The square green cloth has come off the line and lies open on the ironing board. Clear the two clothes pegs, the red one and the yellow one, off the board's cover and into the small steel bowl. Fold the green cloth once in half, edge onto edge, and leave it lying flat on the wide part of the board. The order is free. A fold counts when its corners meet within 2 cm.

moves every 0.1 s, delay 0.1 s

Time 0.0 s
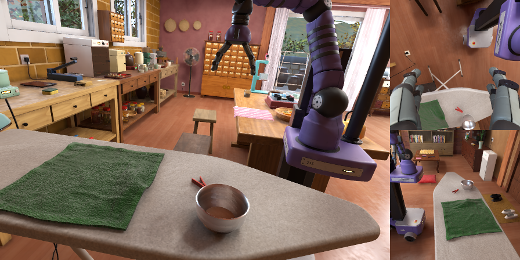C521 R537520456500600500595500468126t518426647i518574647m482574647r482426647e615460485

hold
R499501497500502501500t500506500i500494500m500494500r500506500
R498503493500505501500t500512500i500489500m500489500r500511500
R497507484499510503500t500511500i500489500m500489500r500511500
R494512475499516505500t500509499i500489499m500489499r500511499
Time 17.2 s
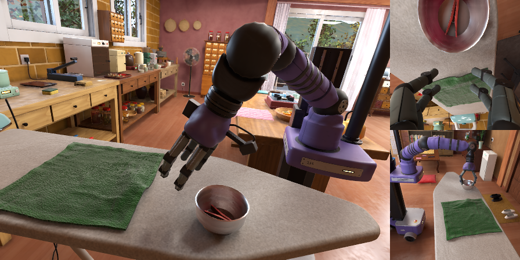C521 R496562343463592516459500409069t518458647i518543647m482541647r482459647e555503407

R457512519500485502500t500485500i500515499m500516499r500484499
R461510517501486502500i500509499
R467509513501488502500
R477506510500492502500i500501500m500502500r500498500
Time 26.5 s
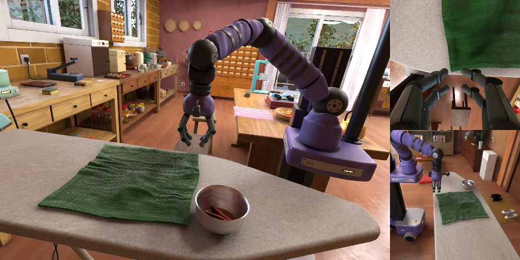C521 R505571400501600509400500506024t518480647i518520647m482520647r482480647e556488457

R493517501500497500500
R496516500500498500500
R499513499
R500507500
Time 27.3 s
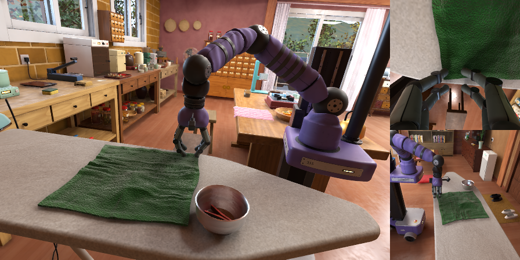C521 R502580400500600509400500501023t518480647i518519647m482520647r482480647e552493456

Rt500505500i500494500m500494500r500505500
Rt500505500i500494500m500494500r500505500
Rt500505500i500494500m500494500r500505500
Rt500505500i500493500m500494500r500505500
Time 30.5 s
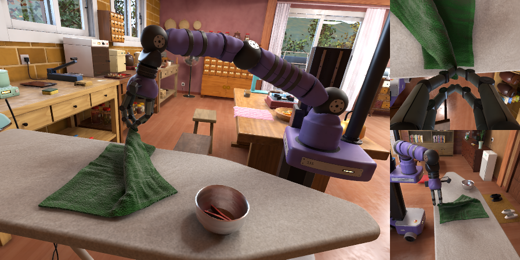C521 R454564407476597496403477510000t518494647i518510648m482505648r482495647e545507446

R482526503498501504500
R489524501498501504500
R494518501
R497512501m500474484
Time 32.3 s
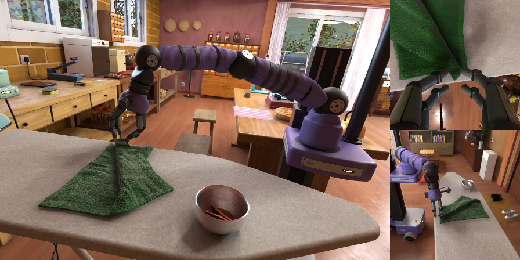C521 R447573407470595493405471512025t518480647i518521646m482520646r482480646e542515446

R510472484505491500500
R515486473510483499500
R517497466514479499500
R519502462514478499500
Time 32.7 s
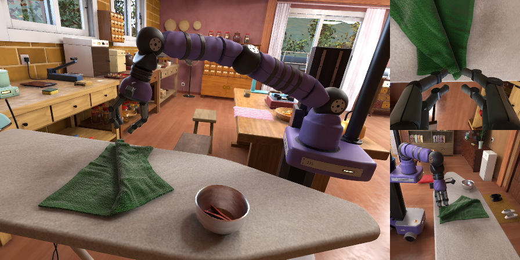C521 R452563399471596498405471492025t518480647i518521646m482520646r482480646e543511440

R519503462514478500500
R519503462514478500500
R520503461514478499500
R519503461514478499500
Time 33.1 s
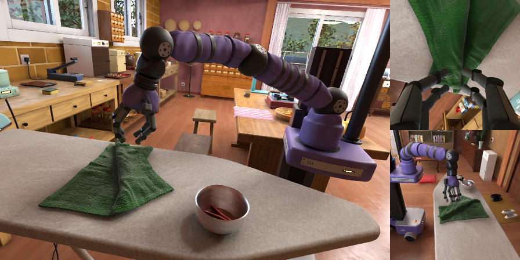C521 R460564382471595509414478455025t518480647i518521646m482520646r482480646e545510427

R519503462514478499500
R519503462513478500500
R518503465512479500500
R516502470511482500500
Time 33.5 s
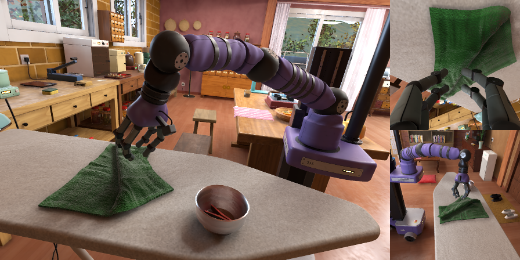C521 R468566365467593518434491425025t518480647i518521646m482520646r482480646e549513412

R511502478508488500500
R507501487505493500500
R503500494
R501499499500499500500
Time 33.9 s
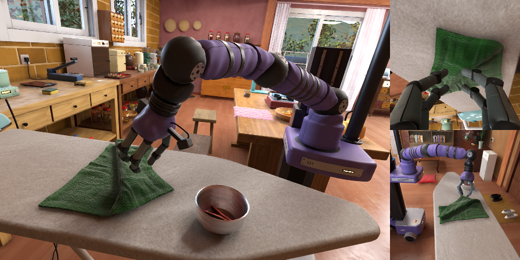C521 R473567357464591522448500415025t518480647i518521646m482520646r482480646e553515403

R500500500
R500499501500500500500
R501500500
R503502500501502500500
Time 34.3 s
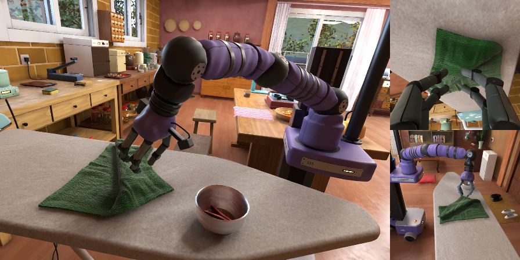C521 R473567357464591522448500415025t518480647i518521646m482520646r482480646e553515403

R506504500501506501500
R511508498501511502500
R516511498502515503500
R518513499503516504500
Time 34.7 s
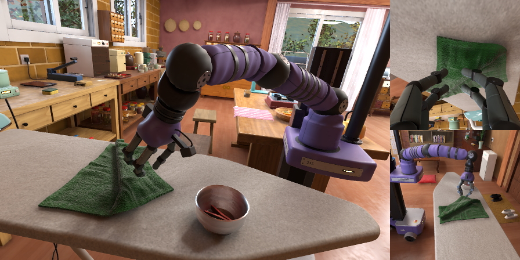C521 R476569356465589528438500422025t518480647i518521646m482520646r482480646e553515402

R517513499503515503500
R512513499502511502500
R507514499501506501500
R503512500
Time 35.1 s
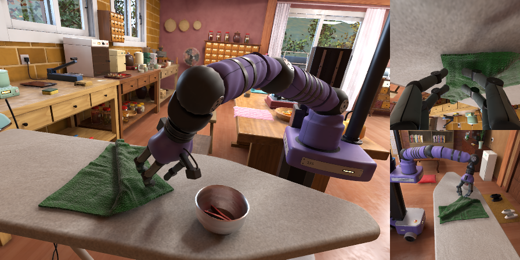C521 R483575356468587538424500435025t518480647i518521646m482520646r482480646e555518398

R501510500
R500506500
hold
Rt500503500i500498500m500498500r500503500
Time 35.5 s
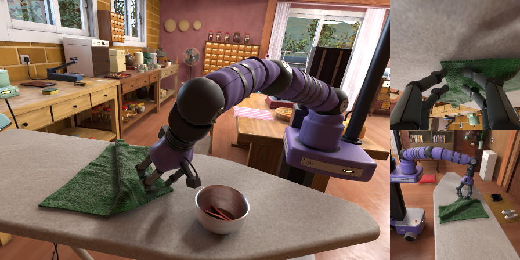C521 R483579356468587538423500436024t518480647i518520646m482520646r482480646e554519398

Rt500505500i500495500m500495500r500505500
Rt500505500
Rt500505500i500495500m500495500r500505500
Rt500505500i500495500m500495500r500505500
Rt500506500i500495500m500495500r500505500
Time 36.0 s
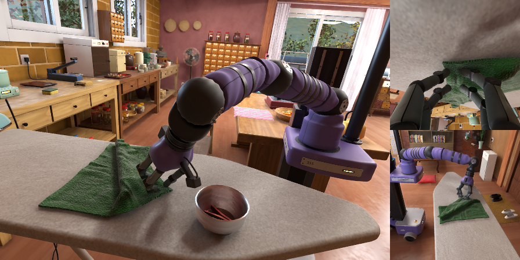C521 R483579356468587538423500436017t518485647i518517647m482515646r482485647e554519398

Rt500506500i500494500m500495500r500505500
Rt500506500i500494500m500495500r500505500
Rt500506499i500493499m500495500r500505500
Rt500507499i500495499m500495500r500505500
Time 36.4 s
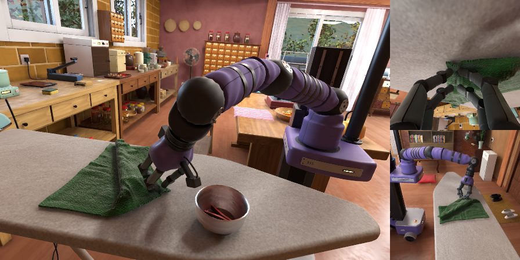C521 R483578356468587538423500436008t518490648i518514648m482510647r482491647e554519398

Rt500503499i500497499m500495500r500505500
Rm500494500r500506500
Rm500494499r500507499
Rt501506498i500491497m500493497r500507497
Rt501513494i500482492m500484491r500516491
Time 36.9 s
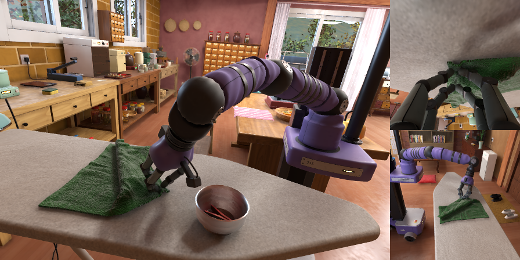C521 R483578356468587538423500436007t518491648i518515648m482507648r482494648e554519398

Rt500519491i500473487m500475485r500524485
Rt500518490i500473486m500474484r500526484
hold
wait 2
R499496502499500500500
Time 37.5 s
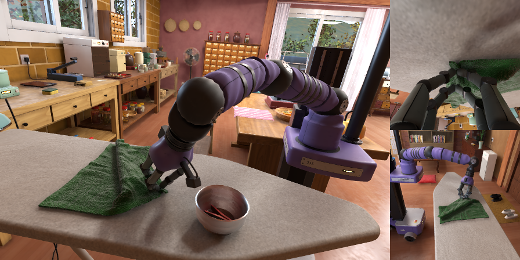C521 R483579356468587538423500436001t518495646i518512647m482505647r482495647e554519398

R497491503497501501500
R494483504494503502500
R492476504491504503500
R487473504488505504500
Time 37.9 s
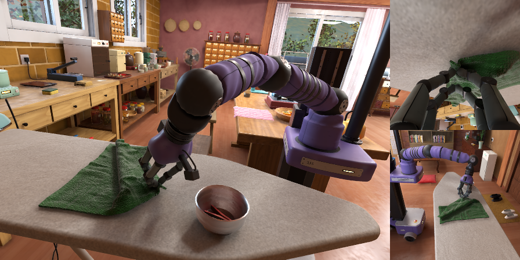C521 R482575357467588534422496437001t518495646i518512647m482505647r482495647e553516401

R482472504486507505500
R479475502484507505500
R477479499483507505500
R476483498483507505500
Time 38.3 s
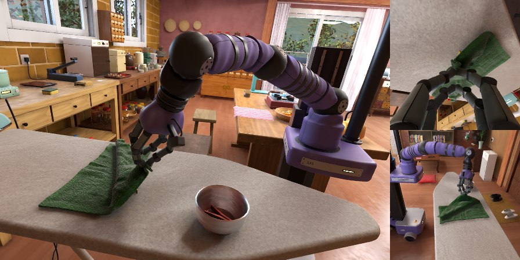C521 R474563358463591519418478448001t518495646i518512647m482505647r482495647e552509409

R476487496484507506500
R476491496484506506500
R476494495484506506500
R476497493483507506500
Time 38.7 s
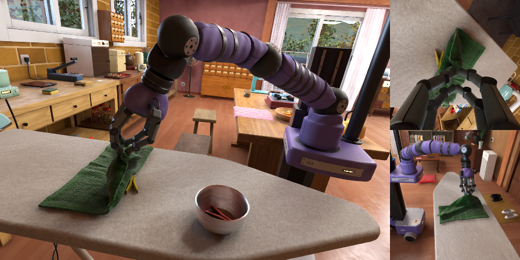C521 R464557356457590501416460464001t518495646i518512647m482505647r482495647e550509413

R476500492483507506500
R476504491483507506500
R477508491483507506500
R479512489484507505500
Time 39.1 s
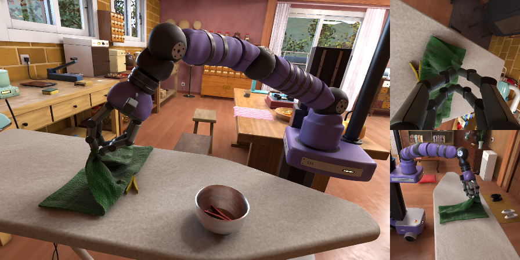C521 R452557352448584483417446486001t518495646i518512647m482505647r482495647e547512417

R480516489484507505500
R482520488485506505500
R486522490486506504500
R491523490488505503500
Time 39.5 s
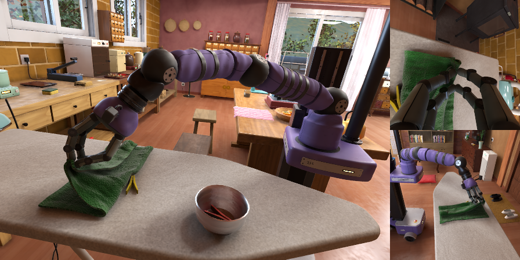C521 R443564347440574470421439508001t518495646i518512647m482505647r482495647e545519419

R495522492491504503500
R497518495493503502500
R499511497496501501500t501516491m500475485r500525485
R500505499498500501500t501509494i500481491m500484490r500516490
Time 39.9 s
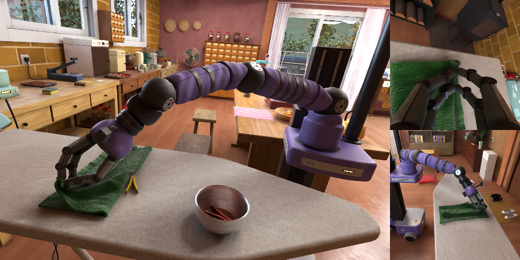C521 R440573343435567464424438523001t518495646i518512647m482505647r482495647e543523421

Rt501496499i500496497m500501497r500499497
Rt501486501i500507500m500513500r500486500
R500499500t501486501i500509500m500514501r500485501
Rt500488501i500511501r500488501
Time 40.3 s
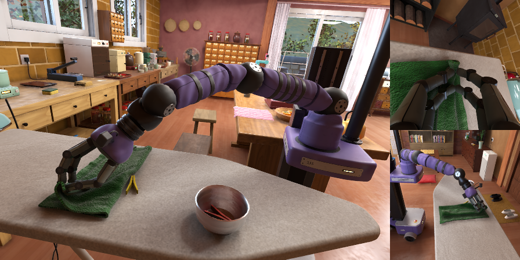C521 R440575343434566463425438524005t518490646i518511646m482508645r482492645e543524421

Rt500496500i500505500r500493500
Rr500495500
Rt500501500
Rr500496501
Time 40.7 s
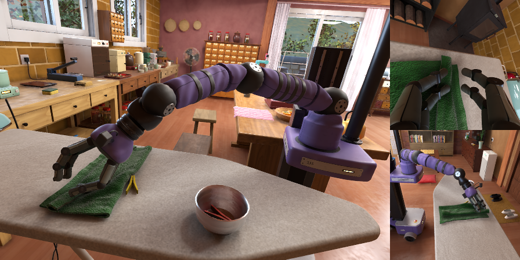C521 R440575343434566463425438524024t518480647i518520646m482520647r482481646e543524421

Rr500496501
Rr500496501
hold
R500499500r500495501
R500495500
R500488500
R501476500r500497501
R504466500t500497500i500503500m500503499r500498500
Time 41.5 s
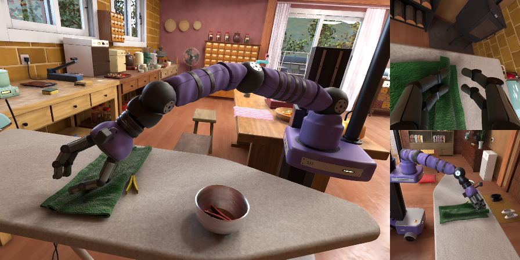C521 R440572343434566463425438524024t518480647i518520646m482520647r482478647e543523421

R515463498502500495500t500491500i500508500m500509500r500494500
R527466496504500491500t500486500i500514500m500514500r500489500
R534474494504499490500t500483500i500517500m500517500r500485500
R533482496504499490500t500483500i500518500m500519500r500483500
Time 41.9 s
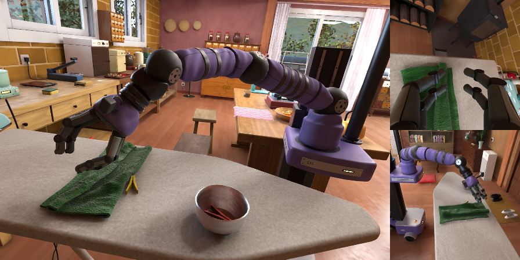C521 R447558342439571465421443522039t518472647i518527646m482527647r482472647e545514421

R523489497504500492500t500482500i500519500m500519500r500482500
R514493497502500495500t500486500i500515500m500515500r500485500
R507497499
hold
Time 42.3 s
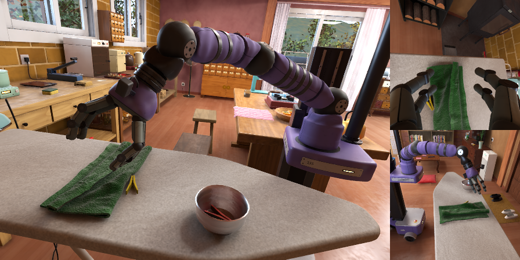C521 R458552340448579468415451519082t518450647i518549647m482548647r482452647e548508420

hold
hold
R499501506502499499500m500501500
R497504513504497499500
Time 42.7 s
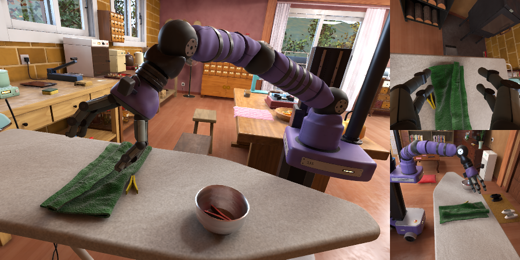C521 R458552341449580469414452518089t518447647i518552647m482552647r482448647e548508421

R495508524506495498500
R493512535509493497500
R491514542512491496500
R491516546513491496500
